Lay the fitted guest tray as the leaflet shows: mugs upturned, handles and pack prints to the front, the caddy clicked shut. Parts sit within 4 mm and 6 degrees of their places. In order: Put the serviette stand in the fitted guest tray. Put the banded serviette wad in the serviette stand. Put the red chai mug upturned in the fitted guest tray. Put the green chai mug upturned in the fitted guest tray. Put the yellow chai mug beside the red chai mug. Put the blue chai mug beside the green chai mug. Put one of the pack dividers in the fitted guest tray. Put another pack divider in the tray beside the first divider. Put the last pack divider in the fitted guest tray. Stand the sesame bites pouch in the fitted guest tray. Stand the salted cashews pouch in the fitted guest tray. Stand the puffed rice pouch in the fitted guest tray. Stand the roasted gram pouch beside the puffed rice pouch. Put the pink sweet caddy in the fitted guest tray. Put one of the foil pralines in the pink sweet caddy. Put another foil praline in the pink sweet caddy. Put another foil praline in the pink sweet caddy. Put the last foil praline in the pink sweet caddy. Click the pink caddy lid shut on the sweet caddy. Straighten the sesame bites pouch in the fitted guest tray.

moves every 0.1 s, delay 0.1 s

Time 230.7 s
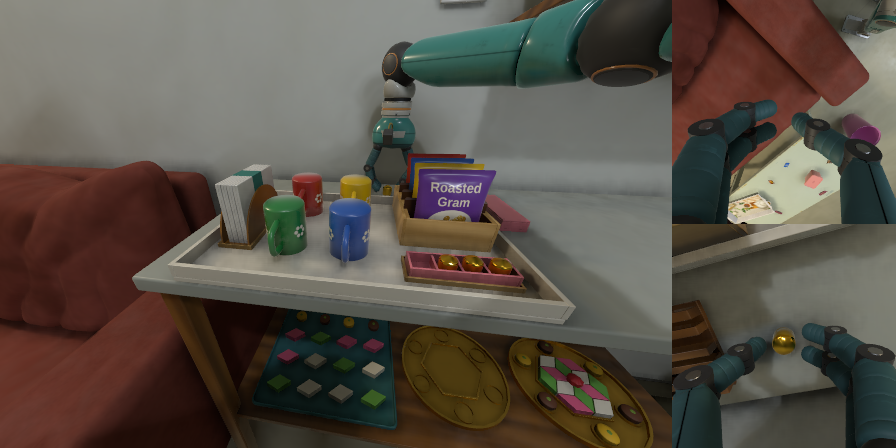C529 R530543378500600501405500530027t500477646i512522647m488521647e572485315 L380499270500600500553500415013t500516646i512486647m488486647e366451197 E482528

Rt500505500i500494500m500494500
Rt500505500i500495500m500494500
Rt500505500i500494500m500494500
Rt500503500i500494500m500497500
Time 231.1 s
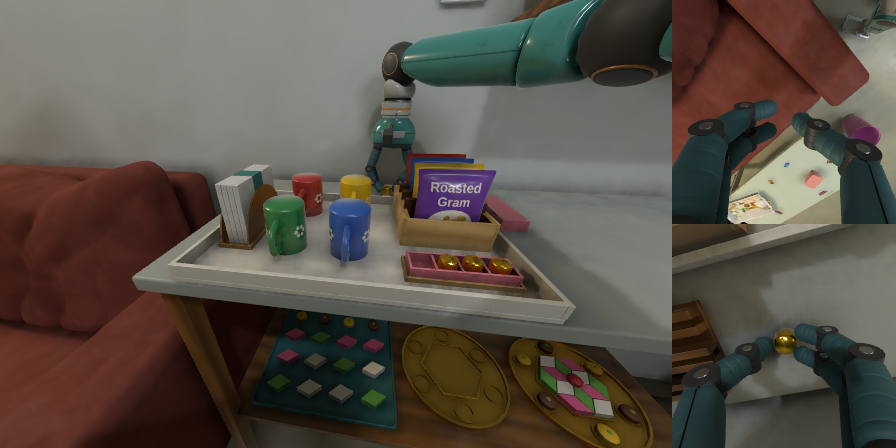C529 R530543378500600501405500530016t500483646i512516647m488515647e572485315 L380499270500600500553500415013t500516646i512486647m488486647e366451197 E482528

Rt500500499i500494500m500500499
Rt500504498i500498498m500496498
Rt500507497i500498498m500495498
R499494500501501499500t500506498m500496499
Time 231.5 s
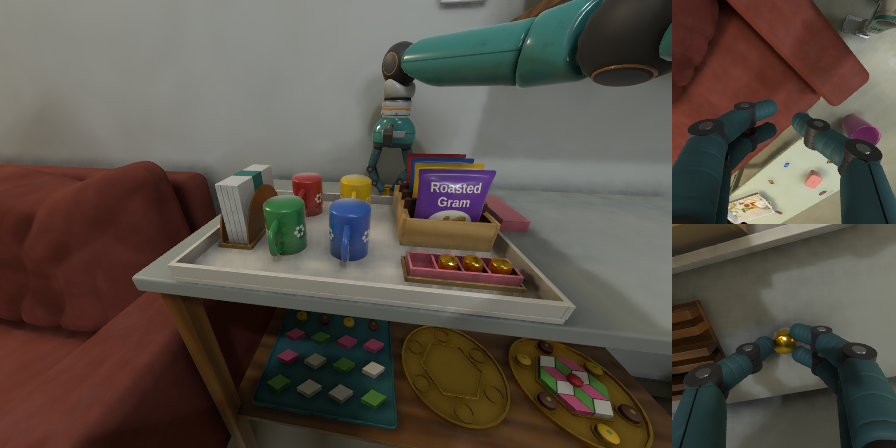C529 R530543378500600501405500530014t500483646i512514647m488514647e572485315 L380499270500600500553500415013t500516646i512486647m488486647e366451197 E482528

R498484500504503498500
R494476497508507495500i500497499
R490472491513513491500
R486472483517517489500e506489501
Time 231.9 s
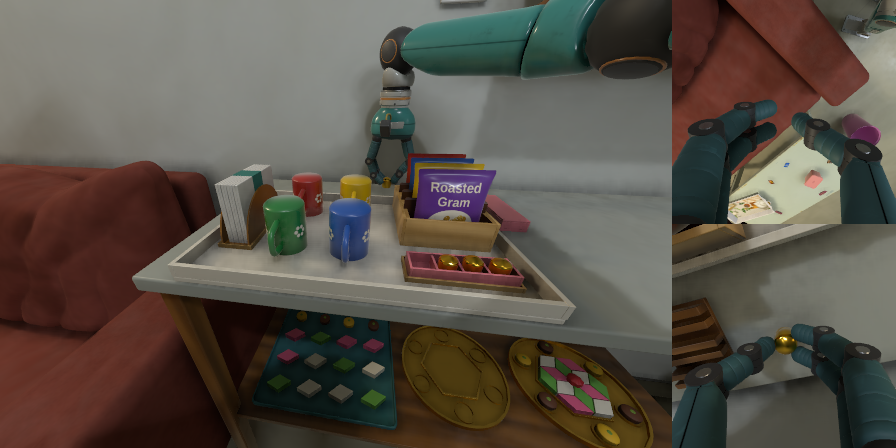C529 R528535377506599509408502538013t500484645i512514647m488514647e574482315 L380499270500600500553500415013t500516646i512486647m488486647e366451197 E482528

R484474474517519489500t500505499i500496499m500495499
R485477466516521492500t500506498
R488482460515523496500m500495498e501491502
R492488455514524500500e504483502
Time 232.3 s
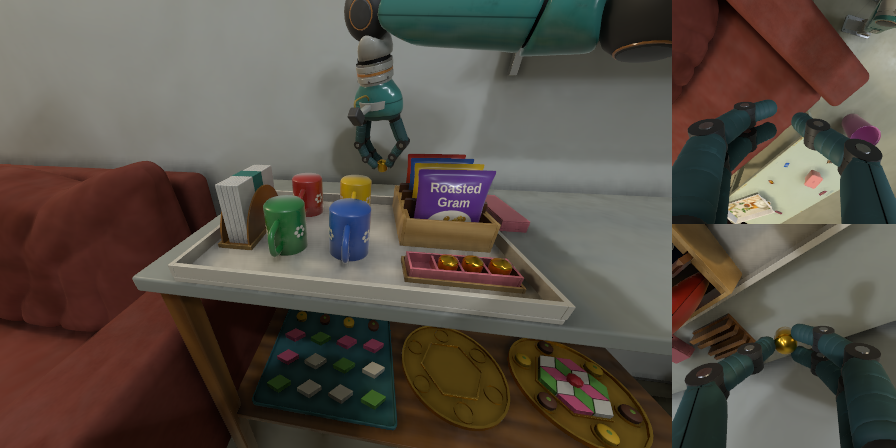C529 R522524366526592529423501564013t500484645i512514647m488514647e575479316 L380499270500600500553500415013t500516646i512486647m488486647e366451197 E482528

R495492452513524503500e505480502
R497495451512524507500e504480501
R497500449510524510500e503481500
R496501448507524512500e501480500
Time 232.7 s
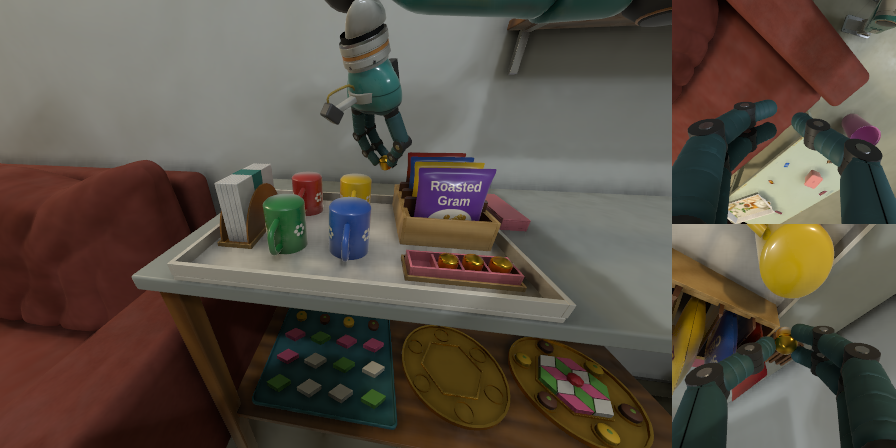C529 R521521345532587537451482585013t500484645i512514647m488514647e577470316 L380499270500600500553500415013t500516646i512486647m488486647e366451197 E482528

R494504446504524514500e499481501
R495506446501523516500e501481500
R498508447497521517500e507481498
R505512450491519517500e519491494
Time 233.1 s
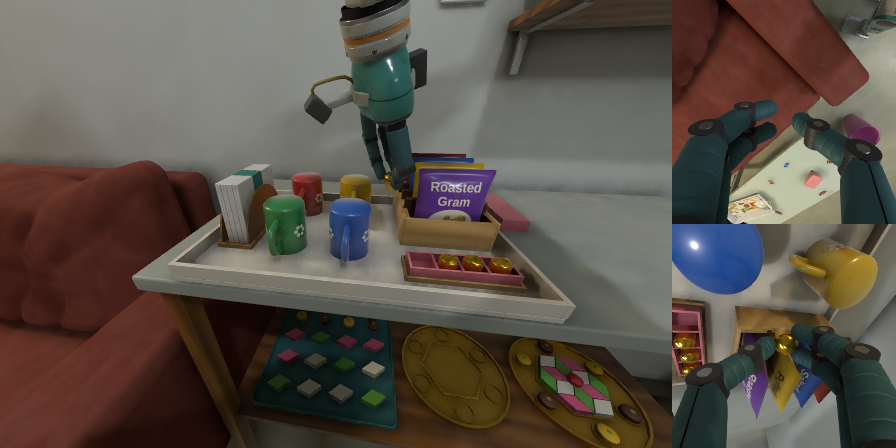C529 R519523322525591533487469594013t500484645i512514647m488514647e578462316 L380499270500600500553500415013t500516646i512486647m488486647e366451197 E482528

R512517456485516517500
R515519470482511516500
R516521485482506514500e548512478
R513517496486502510500
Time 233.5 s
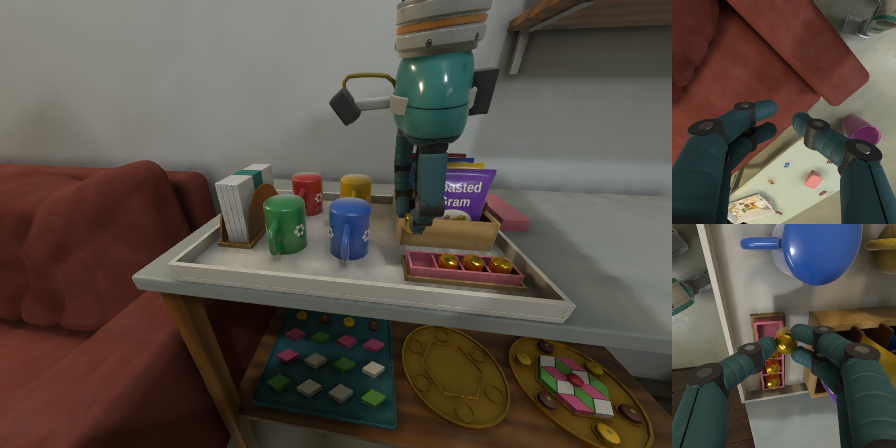C529 R523531305507599510512489599013t500484645i512514647m488514647e596465309 L380499270500600500553500415013t500516646i512486647m488486647e366451197 E482528

R506508500493501505500
R501501500498500501500
R499500500
hold
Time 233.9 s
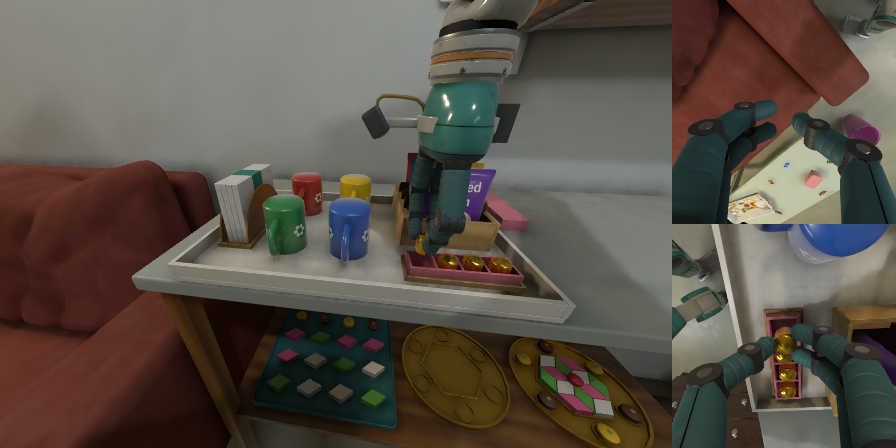C529 R526534304500600500513500599013t500484645i512514647m488514647e600465307 L380499270500600500553500415013t500516646i512486647m488486647e366451197 E482528

R500502500
R500506500
R500509499
R500508500
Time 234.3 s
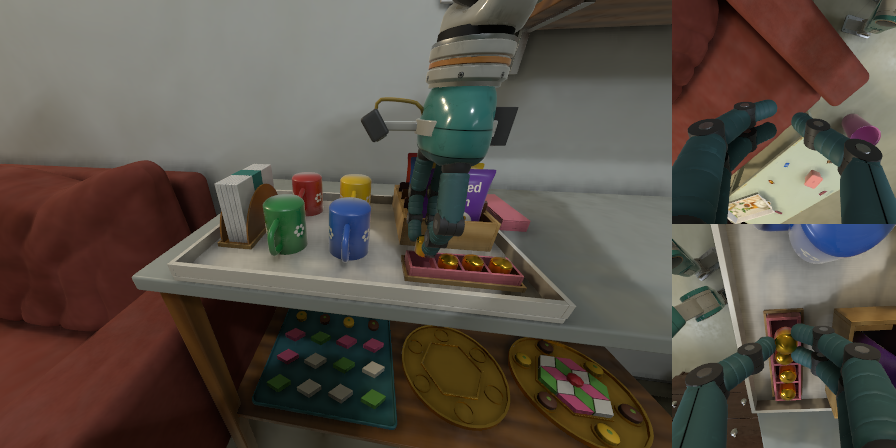C529 R526536304500600500513500599013t500484645i512514647m488514647e600467307 L380499270500600500553500415013t500516646i512486647m488486647e366451197 E482528

R500506500
R500506500i500495498
R500505500
hold
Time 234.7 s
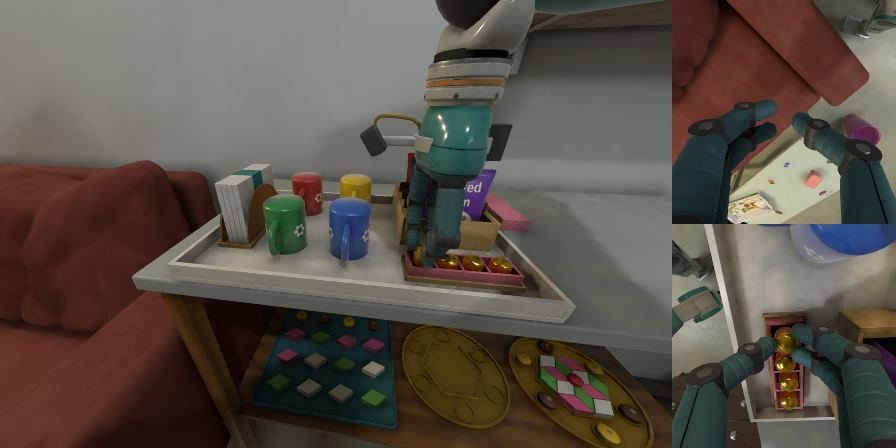C529 R526539304500600500513500599013t500484645i512514647m488514647e599468307 L380499270500600500553500415013t500516646i512486647m488486647e366451197 E482528

hold
Rt500504499i500497499m500496499
Rt500501500i500499500m500499500
Rt500499500i500501500m500501500
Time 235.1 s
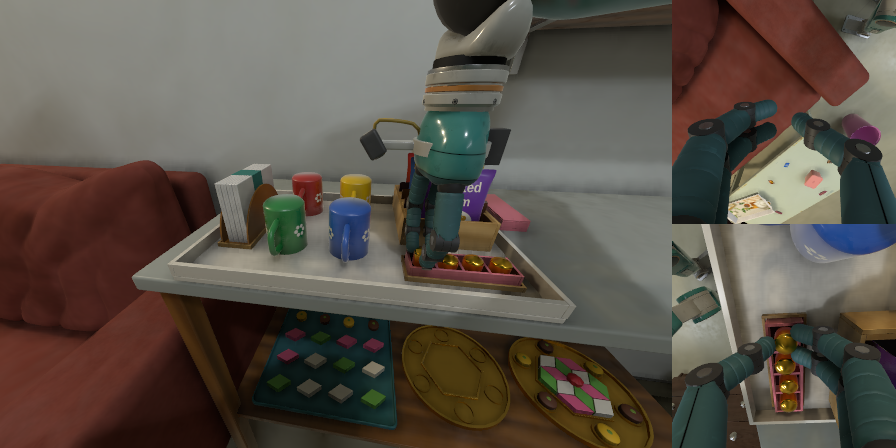C529 R526539304500600500513500599013t500484646i512514646m488514647e599468307 L380499270500600500553500415013t500516646i512486647m488486647e366451197 E482528

Rt500498500i500502500m500502500
Rt500497500i500504500m500504500
Rt500496500i500505500m500504500
Rt500497500
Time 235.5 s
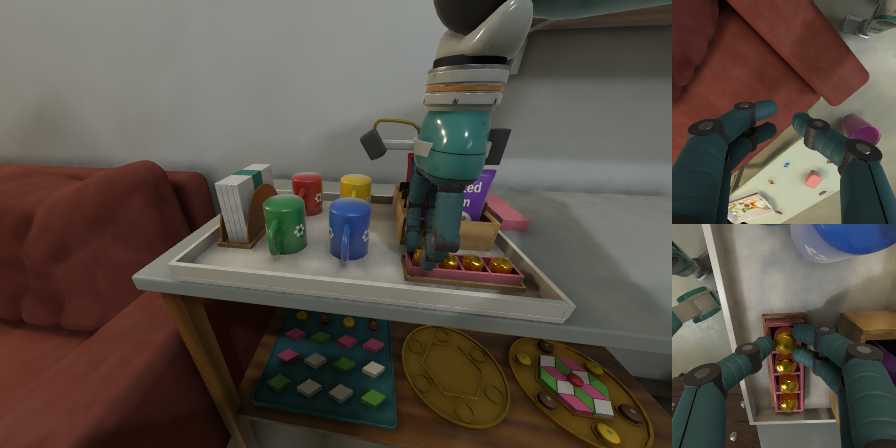C529 R526539304500600500513500599019t500481646i512516646m488517647e599468307 L380499270500600500553500415013t500516646i512486647m488486647e366451197 E482528

Rm500503500
Ri500501500
Rm500503500
R500499500
R500490500
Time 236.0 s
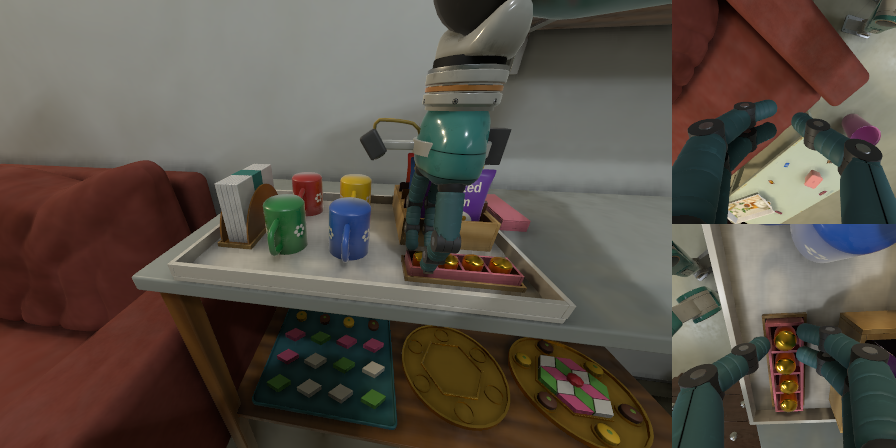C529 R526539304500600500513500599024t500479646i512519647m488519647e599468307 L380499270500600500553500415013t500516646i512486647m488486647e366451197 E482528

R501481500
R501486500
hold
R499500500
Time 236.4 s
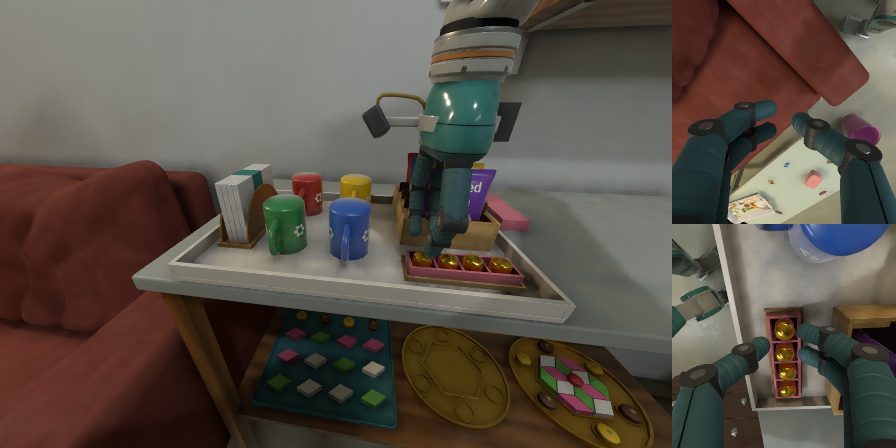C529 R526534304500600501513499599024t500479646i512519647m488521647e600465307 L380499270500600500553500415013t500516646i512486647m488486647e366451197 E482528

Rm500499500
R500497500499500500500t500496500i500504500m500503500
R500482497496499500500t500488500i500513500m500512500
R501465497494498499500t500486500i500514500m500514500
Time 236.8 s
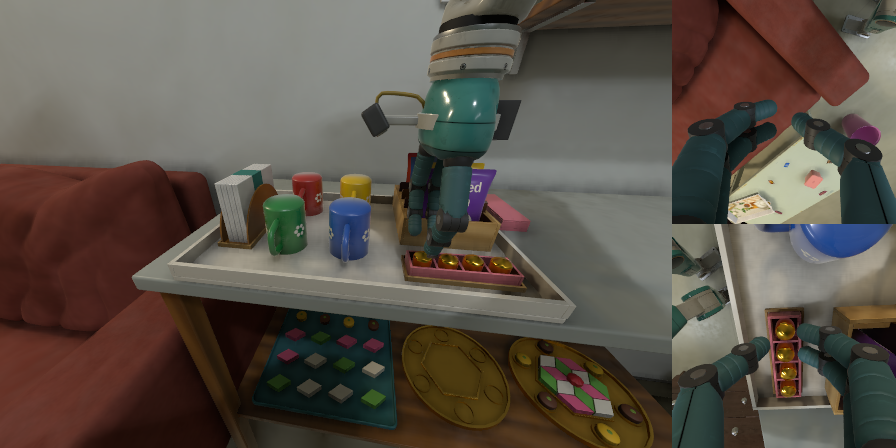C529 R526532304500600499513501599028t500477646i512521647m488522647e600464307 L380499270500600500553500415013t500516646i512486647m488486647e366451197 E482528

R506457506495492498500i500511500
R512458517498486497500
R523468526501481497500
R533479531502479498500
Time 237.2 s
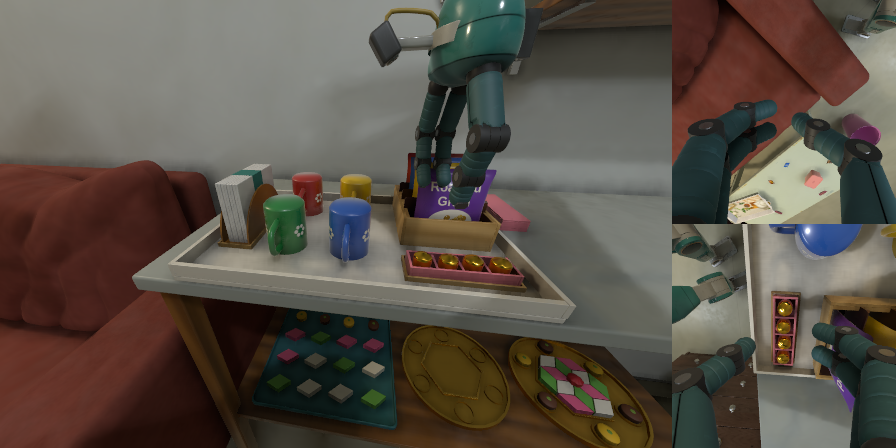C529 R529514308503600494498506600053t500465646i512534647m488534647e603455304 L380499270500600500553500415013t500516646i512486647m488486647e366451197 E482528

R540490532503479498500
R544497530504479497500
R545501527505477497500
R545504525505476496500
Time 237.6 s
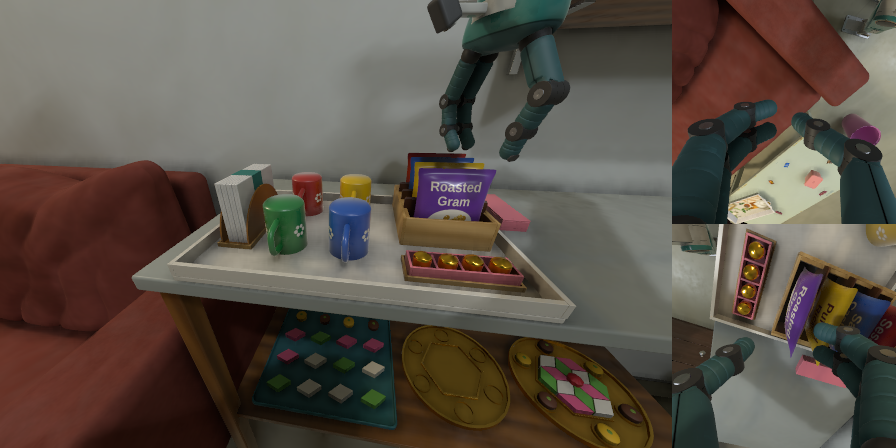C529 R547510322507600501467502594053t500464646i512534647m488534647e615451293 L380499270500600500553500415013t500516646i512486647m488486647e366451197 E482528

R541507522505475495500
R536509519506474495500
R530511516506473495500
R524512514506473494500
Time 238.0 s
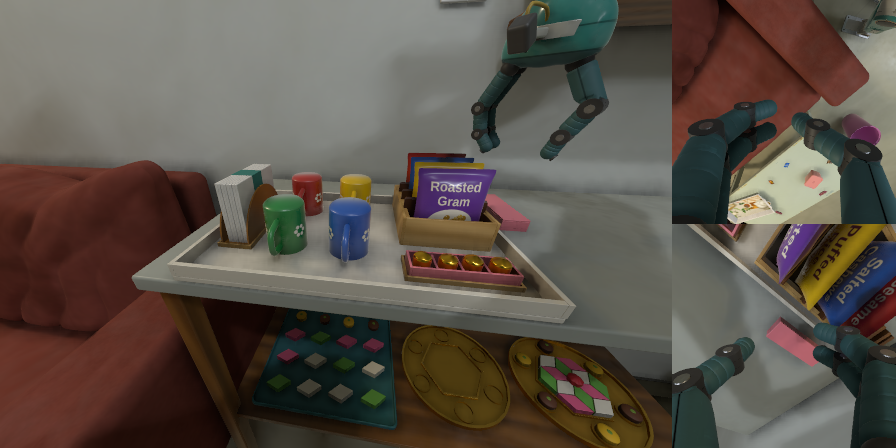C529 R565514331511599513434498575053t500464646i512534647m488534647e622448283 L380499270500600500553500415013t500516646i512486647m488486647e366451197 E482528

R519515515506473494500
R516518517506474494500
R516524522507475494500
R516529525507475495500
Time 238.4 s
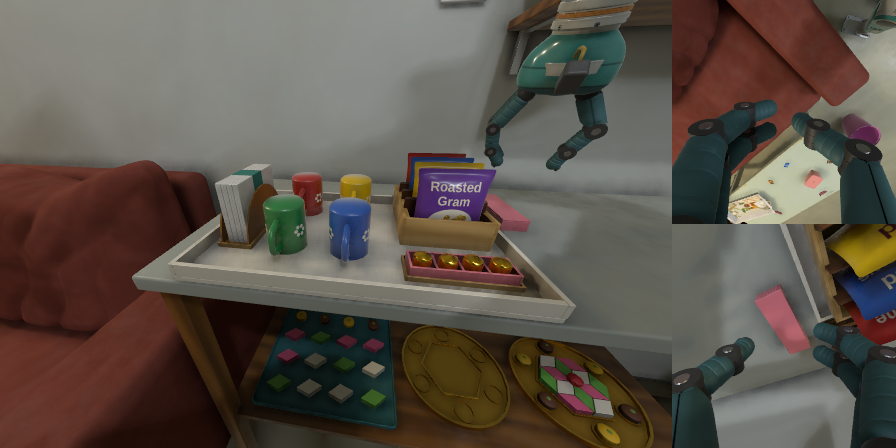C529 R573521339512596526410499544053t500464646i512534647m488534647e625448280 L380499270500600500553500415013t500516646i512486647m488486647e366451197 E482528

R514531522508478497500
R511528517508483499500
R506517509505490500500
R502506502
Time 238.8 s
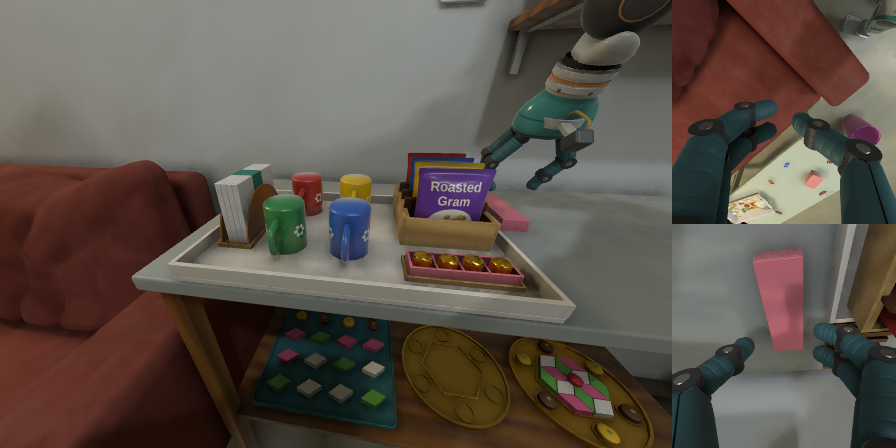C529 R579533348506592539401500515053t500464646i512534647m488535647e626450278 L380499270500600500553500415013t500516646i512486647m488486647e366451197 E482528

R500500500501500500500
hold
hold
R500506501495501501500
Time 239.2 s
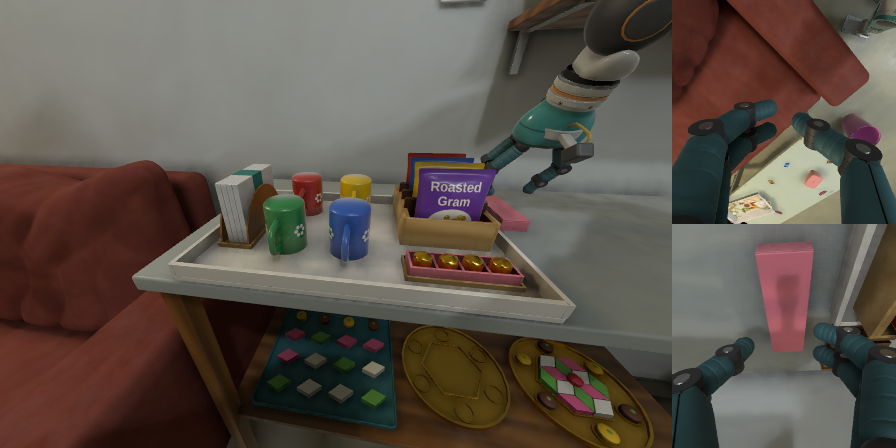C529 R579534348506591541401500514053t500464646i512534647m488535647e626449278 L380499270500600500553500415013t500516646i512486647m488486647e366451197 E482528

R500513501490501501500
R501516502488500502500e493507513
R501517502487500502500e492509515
R500516501489500502500
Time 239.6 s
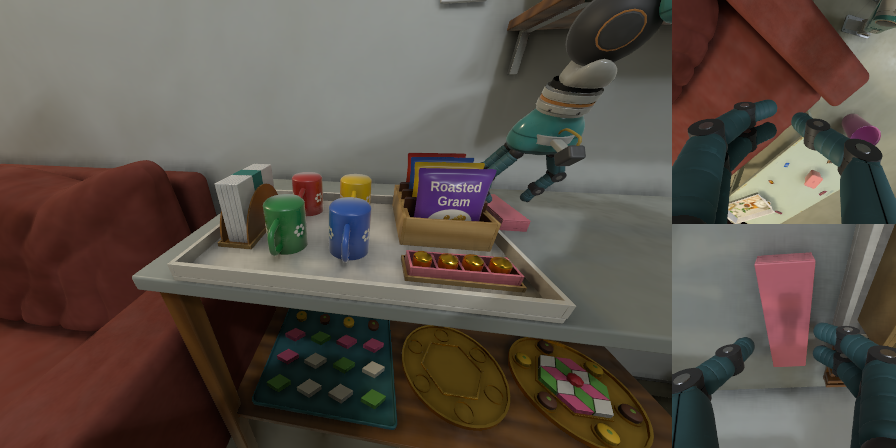C529 R579539349504596527401500515053t500464646i512534647m488535647e623453284 L380499270500600500553500415013t500516646i512486647m488486647e366451197 E482528

R500515500492500501500
R500510500
hold
R500500500500500500500
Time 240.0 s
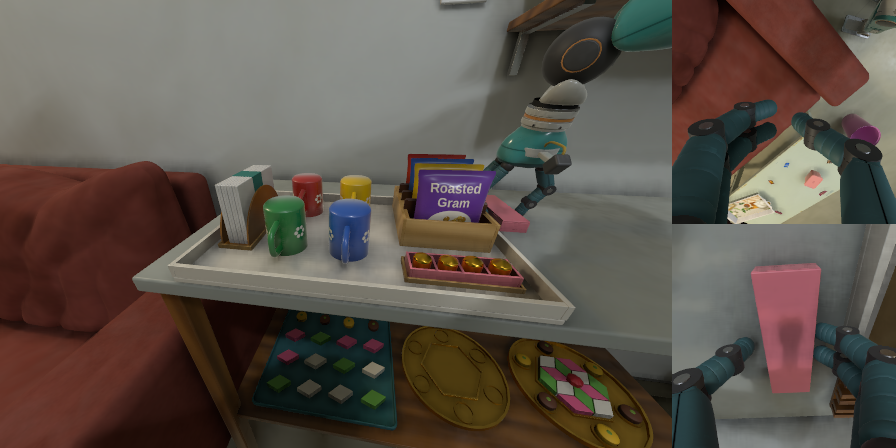C529 R579545349503598518401500515053t500464646i512534647m488535647e622456286 L380499270500600500553500415013t500516646i512486647m488486647e366451197 E482528

Ri500501500
hold
Rt500505500i500496500m500496500
Ri500495500m500495500
Rt500506500i500495500m500495500
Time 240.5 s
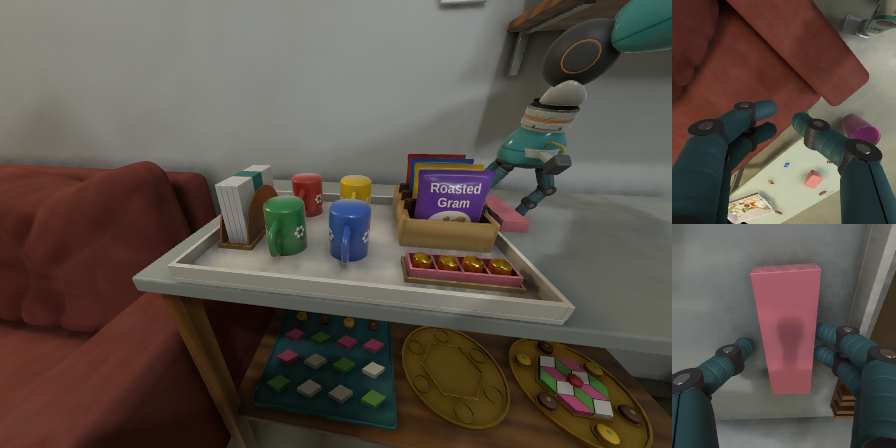C529 R579545349503598517401500515050t500466646i512533647m488533647e622456286 L380499270500600500553500415013t500516646i512486647m488486647e366451197 E482528

Rt500506500i500495500m500495500
Rt500506500i500495500m500495500
Rt500503500i500495500m500495500
Rt500505498i500497499m500497499
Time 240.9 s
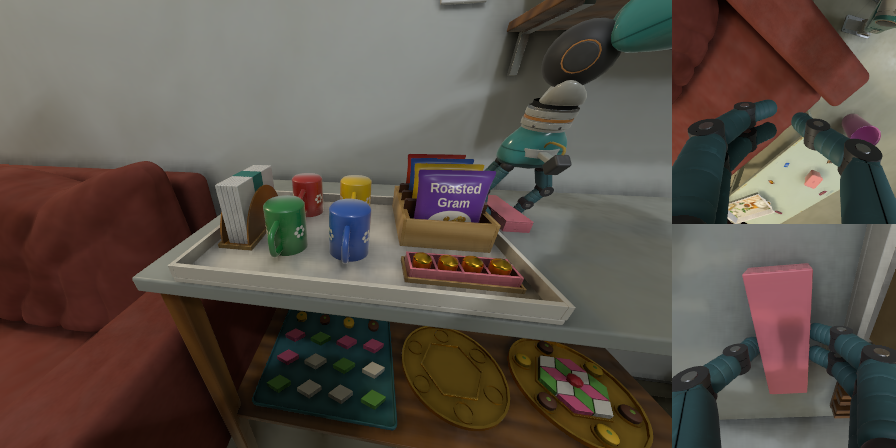C529 R579545349503598518401500515040t500471646i512528647m488528647e622456286 L380499270500600500553500415013t500516646i512486647m488486647e366451197 E482528

Rt500511496i500493498m500493498
Rt500517495i500489497m500489497
Rt500516495i500488497m500488497
R500499499t500516495m500487497
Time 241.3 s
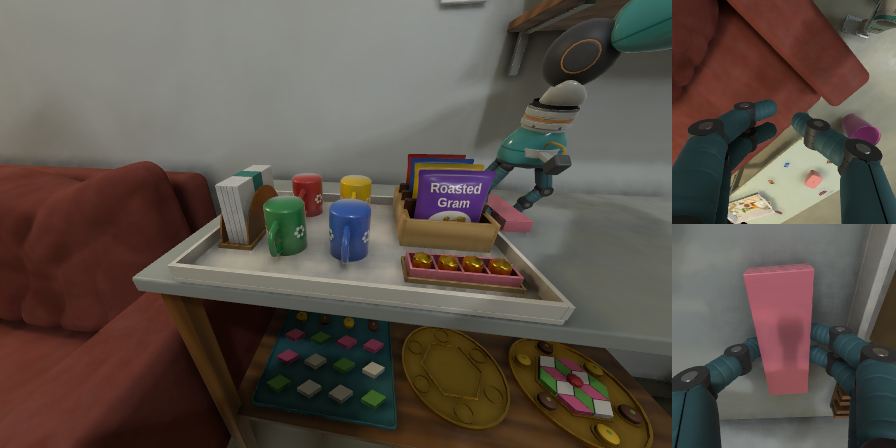C529 R579545349503598517401500515038t500473645i512528647m488528647e622456286 L380499270500600500553500415013t500516646i512486647m488486647e366451197 E482528

R499494496i500487497
R498488491500501500500
R497483484502505499500
R495479477503511499500
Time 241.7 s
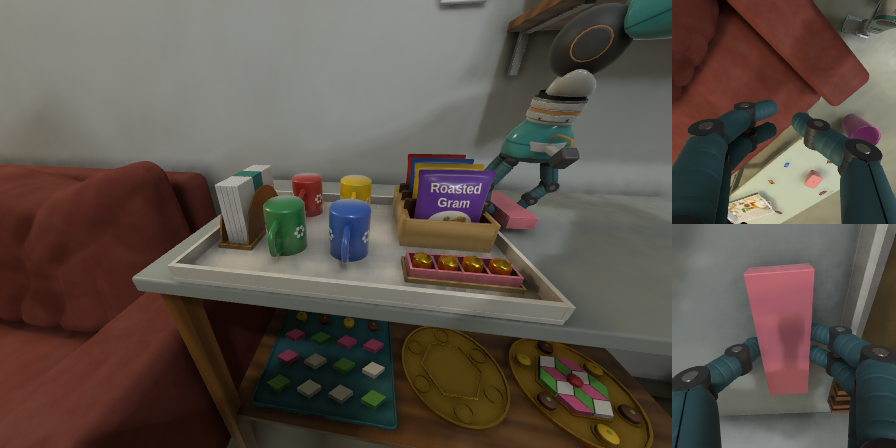C529 R579540345504598519402500518038t500473645i512528647m488528647e623453283 L380499270500600500553500415013t500516646i512486647m488486647e366451197 E482528

R490473473500518501500
R486470473496522504500
R485471474494525505500
R486474475494525505500
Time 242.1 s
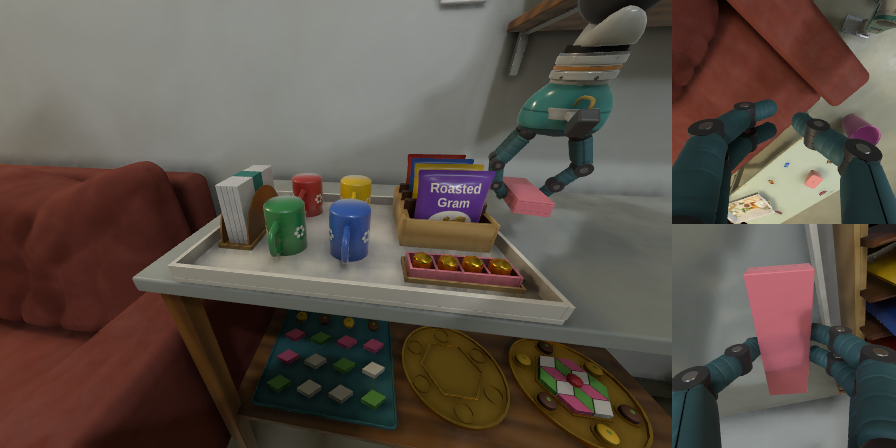C529 R573528333505599514412497548038t500473645i512528647m488528647e625448279 L380499270500600500553500415013t500516646i512486647m488486647e366451197 E482528

R487477475494526504500
R488480473495527503500
R486483471496526501500
R483487469497526500500
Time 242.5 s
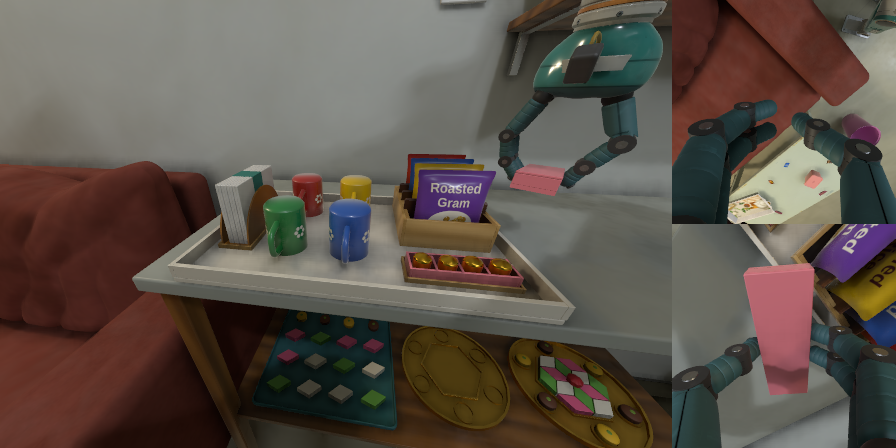C529 R567519321504600505437498578038t500473645i512528647m488528647e625445276 L380499270500600500553500415013t500516646i512486647m488486647e366451197 E482528

R478492469498527500500
R475498470498527500500
R470507473498527498500
R465515477498527497500e477522539
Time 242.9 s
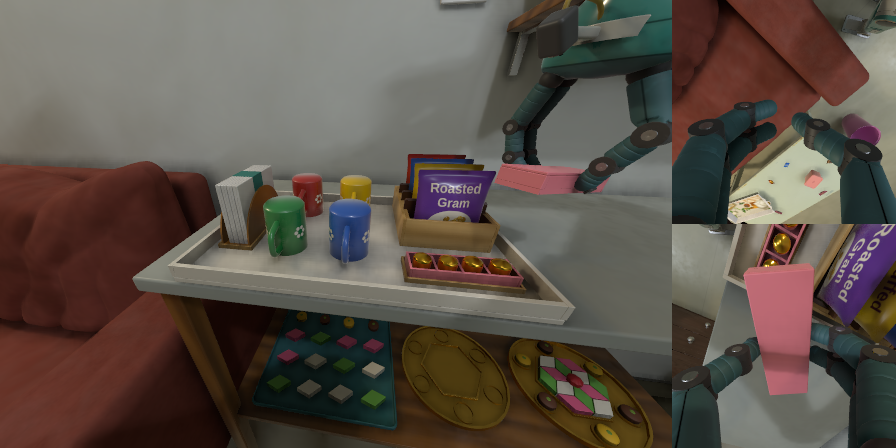C529 R556518307507600500473502596038t500473645i512528647m488528647e622448283 L380499270500600500553500415013t500516646i512486647m488486647e366451197 E482528

R462525484499525496500e467526546
R461531491500522495500e461532547
R465530498501518494500
R472527501502515494500
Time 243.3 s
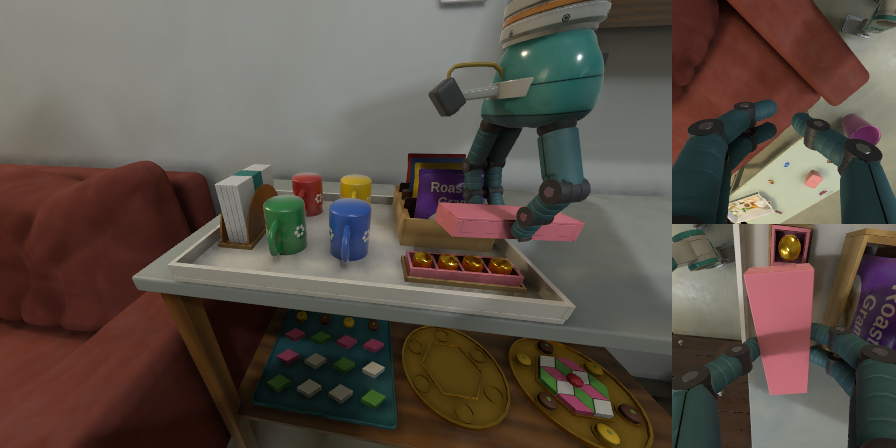C529 R540530303514599497505503600038t500473645i512528647m488528647e606461303 L380499270500600500553500415013t500516646i512486647m488486647e366451197 E482528

R484516501502509497500
hold
R500500500
hold
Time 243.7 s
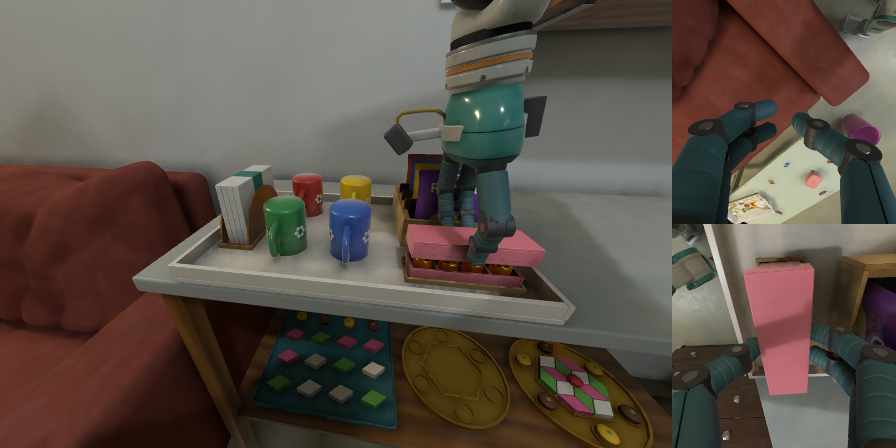C529 R536534303517598497513500599038t500473645i512528647m488528647e600466307 L380499270500600500553500415013t500516646i512486647m488486647e366451197 E482528

R500501501
R499504500501501500500
R499508500502501499500
R499509500
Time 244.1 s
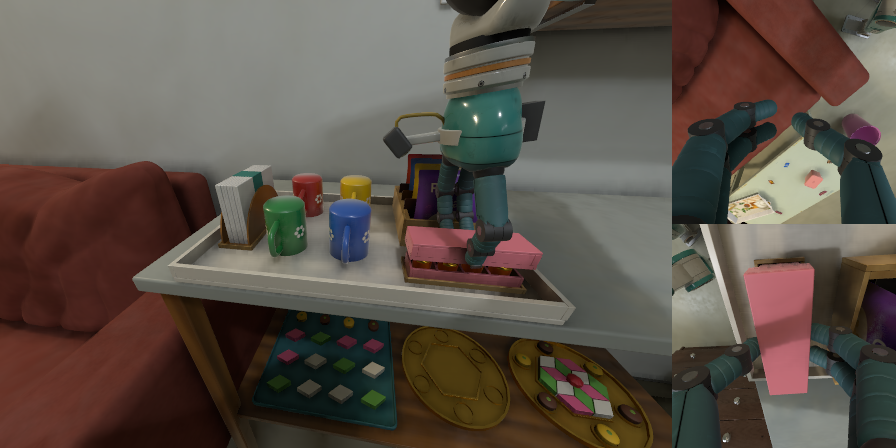C529 R536536303518598499514499599038t500473645i512528647m488528647e600467307 L380499270500600500553500415013t500516646i512486647m488486647e366451197 E482528

R500508500
R500508500
R500508500
hold
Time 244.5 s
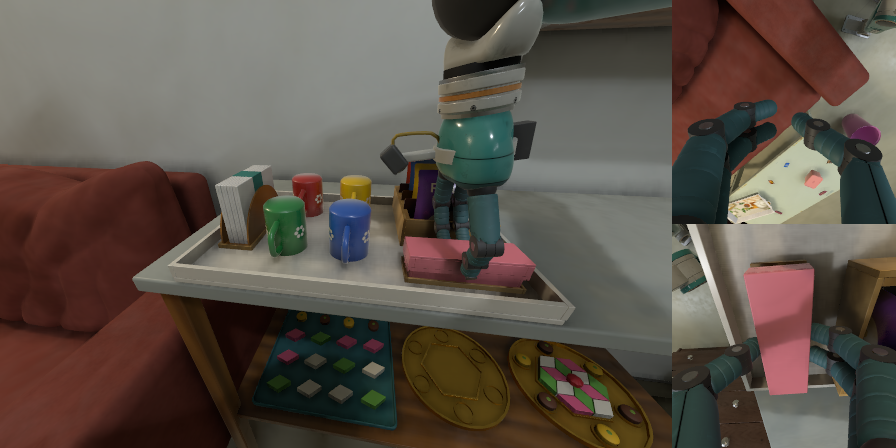C529 R536540303518598499514499599038t500473645i512528647m488528647e599469307 L380499270500600500553500415013t500516646i512486647m488486647e366451197 E482528

hold
R500504500t500519494i500484495m500484495
R500507500t500530487i500475491m500475491
R500509500t500536483i500470489m500470489
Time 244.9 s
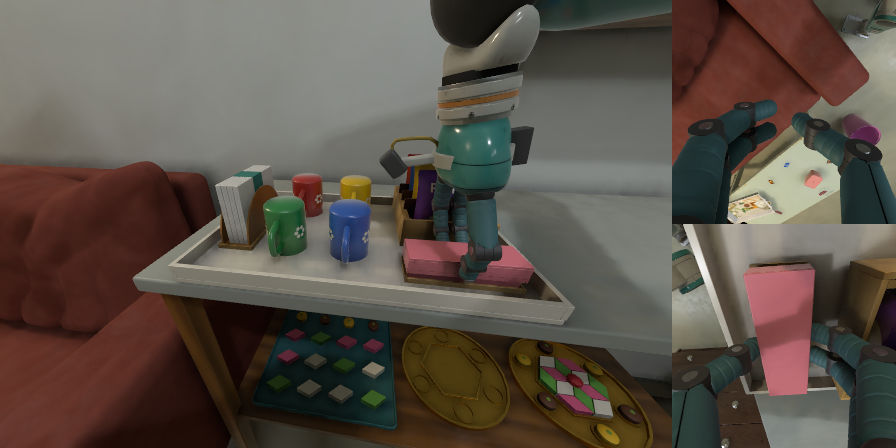C529 R536540303518598499514498599037t500473645i512527646m488527646e599470307 L380499270500600500553500415013t500516646i512486647m488486647e366451197 E482528

R500511500t500536482
R501511500t500536482i500471490m500471490
Rt500536482
R501505500
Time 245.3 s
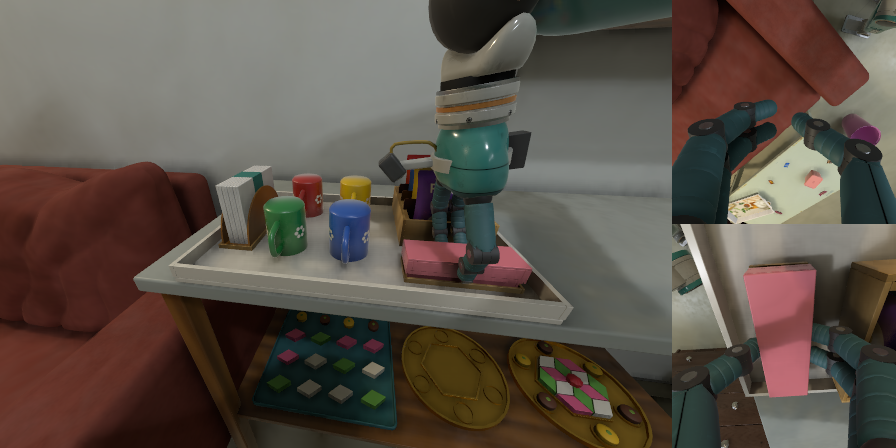C529 R536541303518598500514498599036t500474644i512527646m488527646e599470308 L380500270500600500553500415013t500516646i512486647m488486647e366451198 E482528

R501501500
R501501500
hold
hold
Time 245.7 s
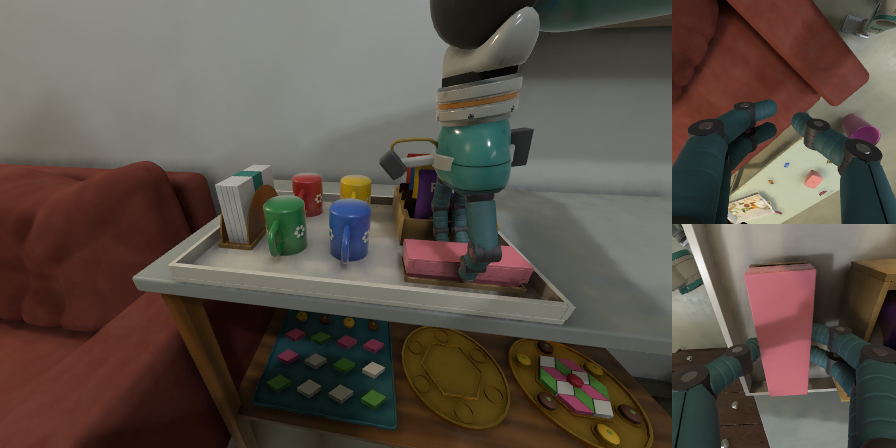C529 R536540303518598499514498599036t500474644i512527646m488528646e599470307 L380499270500600500553500415013t500516646i512486647m488486647e366451197 E482528

hold
hold
hold
hold
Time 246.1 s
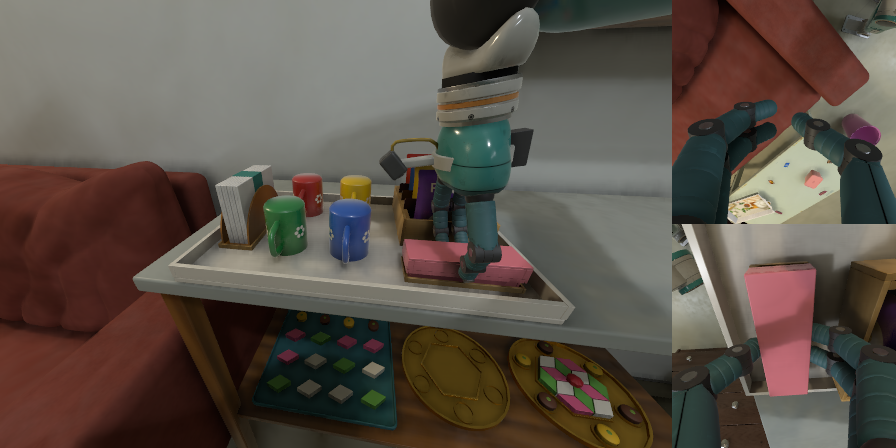C529 R536540303518598499514498599036t500474644i512527646m488528646e599470307 L380499270500600500553500415013t500516646i512486647m488486647e366451197 E482528

hold
hold
hold
hold
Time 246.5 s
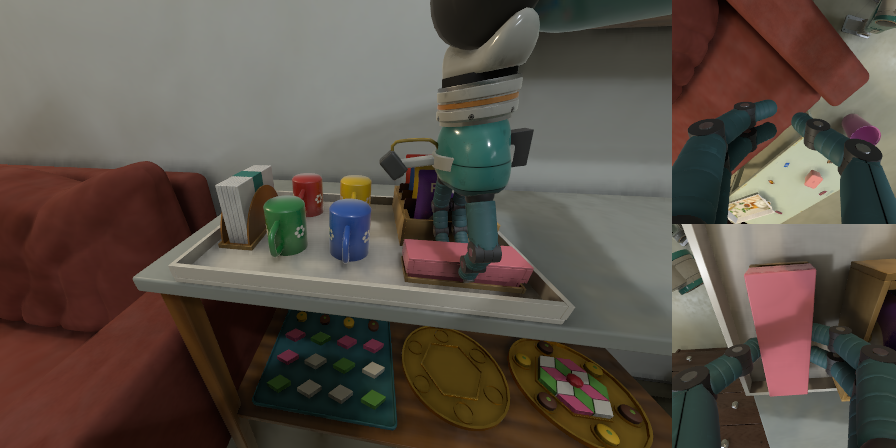C529 R536540303518598499514498599036t500474644i512527646m488528646e599470307 L380499270500600500553500415013t500516646i512486647m488486647e366451197 E482528

hold
hold
hold
hold
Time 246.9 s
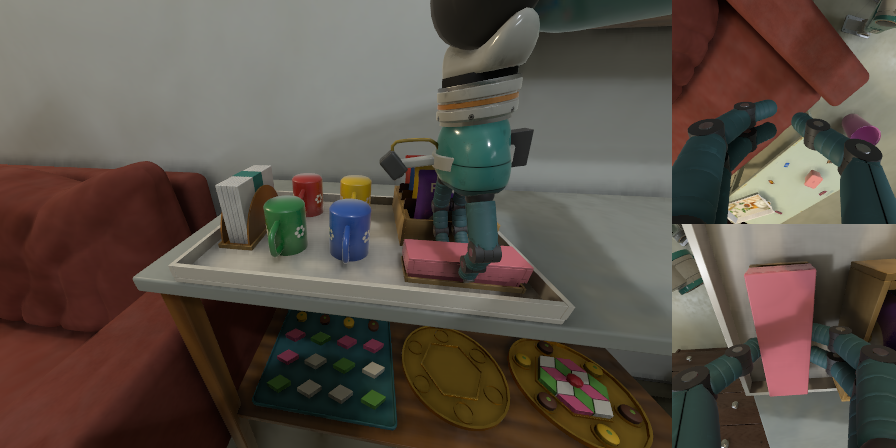C529 R536540303518598499514498599036t500474644i512527646m488528646e599470307 L380499270500600500553500415013t500516646i512486647m488486647e366451197 E482528

hold
Rt500526490i500479494m500479494
Rt500508498i500494499m500493499
Rt500499500i500501500m500501500
Rt500498500i500502500m500502500
Rt500497500i500503500m500503500
Rt500496500i500504500m500504500
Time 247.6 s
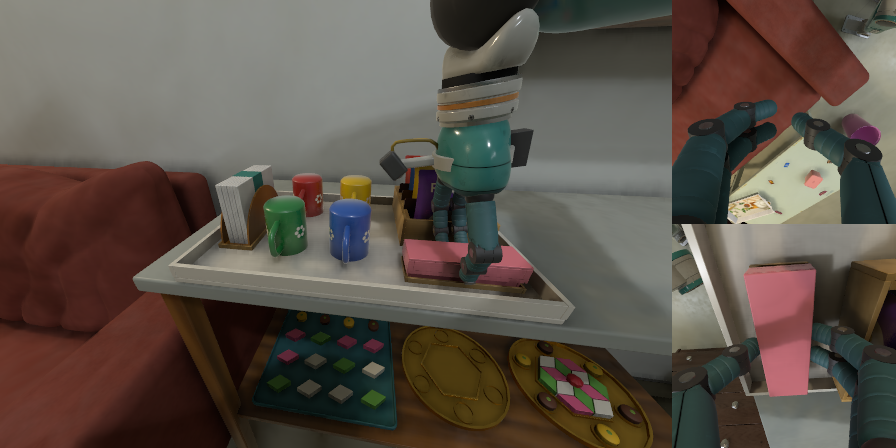C529 R536541303518598499514498599042t500471645i512530646m488530647e599470307 L380499270500600500553500415013t500516646i512486647m488486647e366451197 E482528

Rt500494500i500504500m500504500
hold
R500500500500501500500t500497501
hold
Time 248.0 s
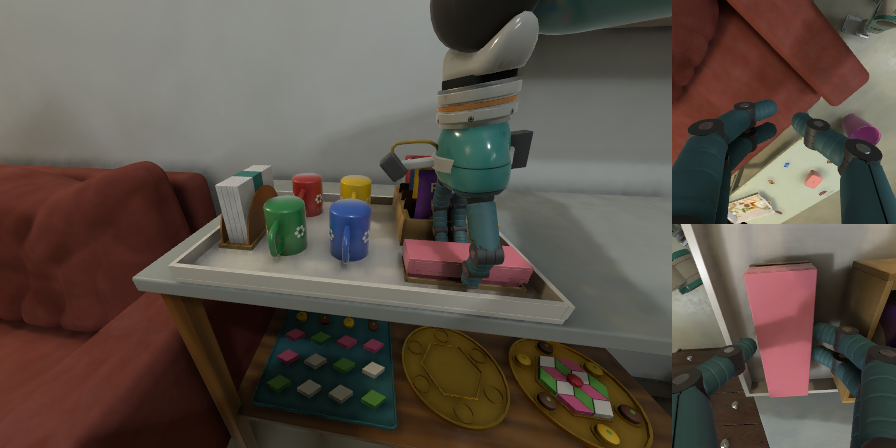C529 R536541303518598499514498599051t500466645i512533646m488534646e599470307 L380499270500600500553500415013t500516646i512486647m488486647e366451197 E482528

R500497500
R498486500
R497475500501499500500
R498467497
